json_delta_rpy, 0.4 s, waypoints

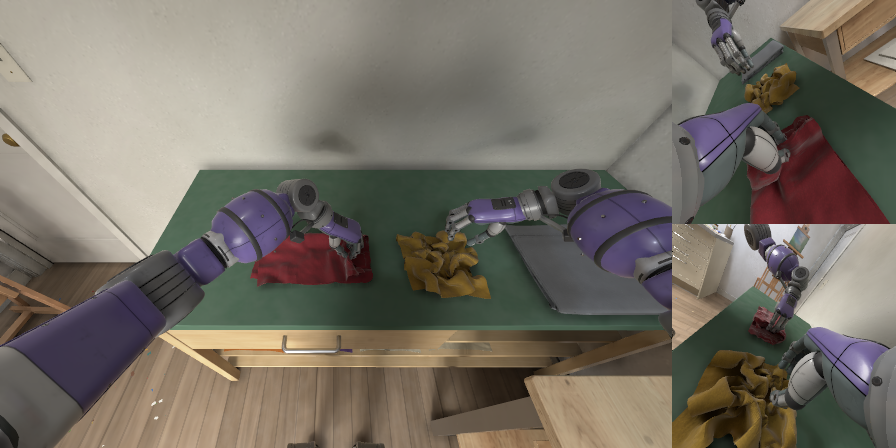R 467 -306 236, 6 25 -97, 21 94 26, 36, tips 15 21 124, 21 72 125, 4 72 125, -13 73 122. L 465 -22 168, 0 1 -100, -2 100 1, 0, tips 16 -49 119, 20 -61 125, 4 -58 124, -12 -54 122. Base. Head 0 49. Camera 89 0 718, 66 0 -75, 0 -100 0

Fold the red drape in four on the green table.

{"right": {"position": {"x": -0.2, "y": 0.3, "z": -0.7}, "rotation": {"roll": 0.0, "pitch": 0.1, "yaw": 0.0}, "thumb": {"thumb_x": 0.2, "thumb_y": -0.1, "thumb_z": 0.0}, "index": {"index_x": 0.0, "index_y": 0.1, "index_z": 0.0}, "middle": {"middle_x": 0.0, "middle_y": 0.1, "middle_z": 0.0}, "ring": {"ring_x": 0.0, "ring_y": -0.4, "ring_z": 0.0}}, "left": {"position": {"x": -0.5, "y": 1.2, "z": 7.1}, "rotation": {"roll": 0.0, "pitch": 0.1, "yaw": 0.0}, "thumb": {"thumb_x": 3.2, "thumb_y": -16.6, "thumb_z": -8.8}, "index": {"index_x": -0.3, "index_y": 20.2, "index_z": -8.1}, "middle": {"middle_x": 0.2, "middle_y": 6.3, "middle_z": -2.9}, "ring": {"ring_x": 0.0, "ring_y": -0.8, "ring_z": 0.0}}, "base": {"forward": 0.0, "left": -0.2, "turn_left": 0.0}}
